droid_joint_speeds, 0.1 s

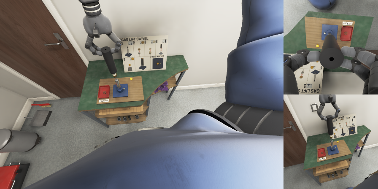R joints 125 19 -106 119 -69 26 110, 600 41 409, 1 3 -100, 17 99 3, 40, tips 0 -32 159, 15 31 160, -15 29 161. Torso joints 745. Base. Camera 120 -21 762, 46 -13 -88, -26 -96 0

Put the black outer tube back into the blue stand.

[-0.07, -0.01, -0.03, 0.01, 0.02, -0.09, 0.01, 0.84, 0.000, 0.000, 0.000, 0.000, 0.000, 0.000, 0.000, 0.000, 0.000, -0.001, 0.000, 0.000, 0.00]
